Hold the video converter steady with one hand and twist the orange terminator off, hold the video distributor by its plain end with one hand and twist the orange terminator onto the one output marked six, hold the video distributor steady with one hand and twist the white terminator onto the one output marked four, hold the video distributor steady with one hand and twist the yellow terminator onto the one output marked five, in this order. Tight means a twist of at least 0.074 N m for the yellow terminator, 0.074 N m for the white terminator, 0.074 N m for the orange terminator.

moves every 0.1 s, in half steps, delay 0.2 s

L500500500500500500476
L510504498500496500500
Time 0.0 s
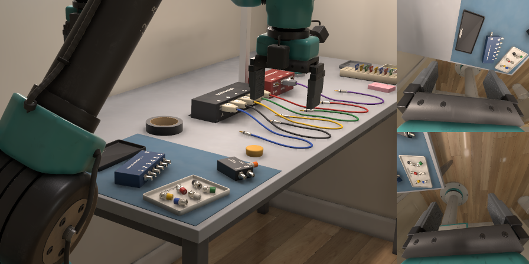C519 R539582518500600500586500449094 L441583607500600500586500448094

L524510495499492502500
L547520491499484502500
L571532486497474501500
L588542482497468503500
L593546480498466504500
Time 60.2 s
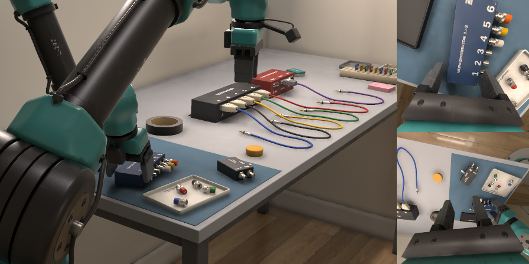C519 R528590590500600500474500403040 L466638571512594533594500466079

L500492500
L500478500
L501462498
L498450499
L499444497
L501446498
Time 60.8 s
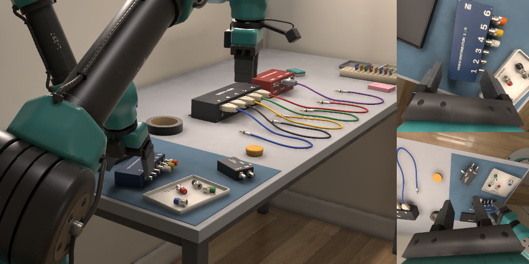C519 R528590590499600500474500403040 L466634571512594533594500466079

L500458500
L500474500
L500488500
hold
hold
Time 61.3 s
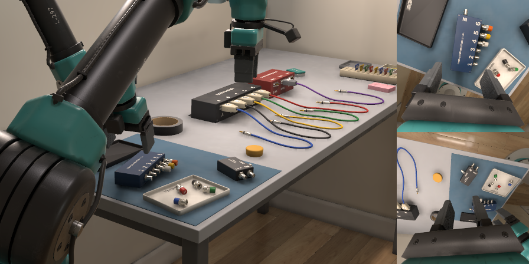C519 R528590590499600500474500403040 L466621571512594533594500466079

L500500500
hold
hold
hold
hold
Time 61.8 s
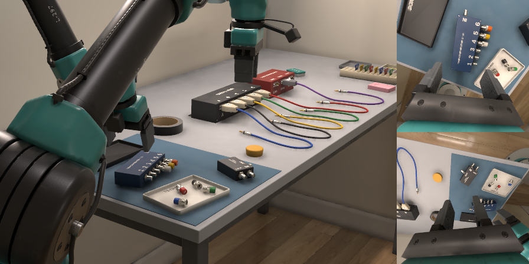C519 R528590590500600500474500403040 L466621571512594533594500466079

hold
hold
hold
hold
hold
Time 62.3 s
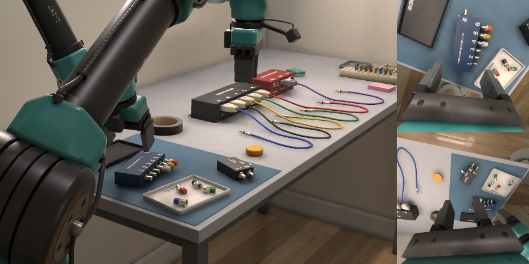C519 R528590590500600500474500403040 L466621571512594533594500466079

done
